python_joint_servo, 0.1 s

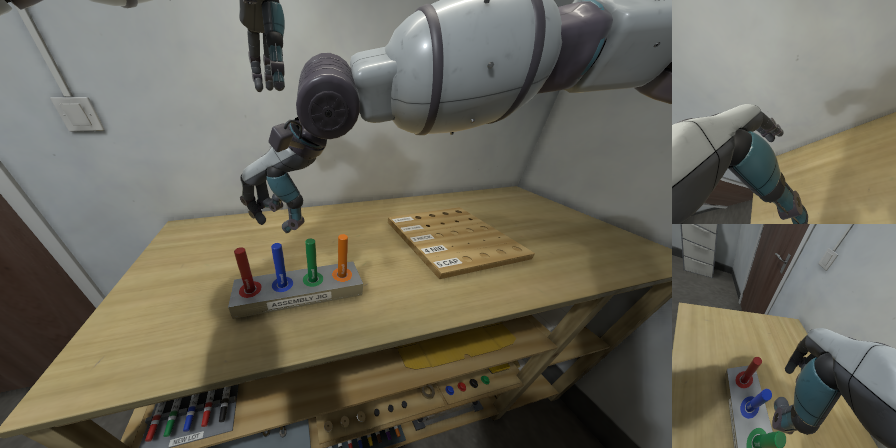R joints -11 131 60 123 93 -49 39, 657 -85 1031, -1 0 -100, 82 58 0, 28, tips 21 26 142, 23 94 144, 9 54 91. L joints 148 6 -71 69 70 -100 58, 819 -144 1276, 0 0 -100, -100 0 0, 119, tips 22 14 152, 30 -130 154, 6 -130 154. Torso joints 290. Base. Camera 258 -37 1262, 78 -35 -52, -41 -91 0
right.servo_j([-0.196, 2.292, 1.050, 2.139, 1.630, -0.852, 0.681])
right.gripper.move(0.028)
right.move_thumb(0.021, 0.026, 0.142)
right.move_index(0.023, 0.094, 0.144)
right.move_middle(0.009, 0.054, 0.091)
left.servo_j([2.581, 0.110, -1.234, 1.200, 1.215, -1.753, 1.014])
left.gripper.move(0.119)
left.move_thumb(0.022, 0.014, 0.152)
left.move_index(0.030, -0.130, 0.154)
left.move_middle(0.006, -0.130, 0.154)
torso.move(0.290)
base.move(0.000, 0.000, 0.000)

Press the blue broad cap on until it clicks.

right.servo_j([-0.184, 2.297, 1.097, 2.046, 1.739, -0.907, 0.567])
right.gripper.move(0.038)
right.move_thumb(0.019, 0.018, 0.144)
right.move_index(0.022, 0.098, 0.145)
right.move_middle(0.009, 0.054, 0.093)
left.servo_j([2.579, 0.108, -1.235, 1.196, 1.214, -1.751, 1.012])
